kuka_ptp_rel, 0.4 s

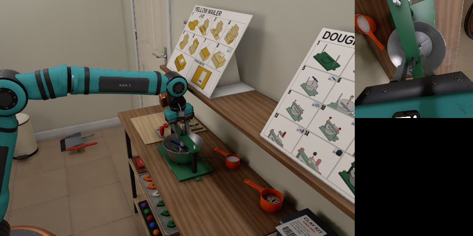R joints -6 16 85 0 71 -91, 845 83 133, 13 2 -99, -98 -12 -13, 34. Base. Camera 557 -900 722, 23 86 -45, 96 -27 -2

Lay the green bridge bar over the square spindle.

PTP_REL {A1 -0.06, A2 0.08, A3 0.41, A4 -0.01, A5 -0.48, A6 0.06}
GRIP(0.0)
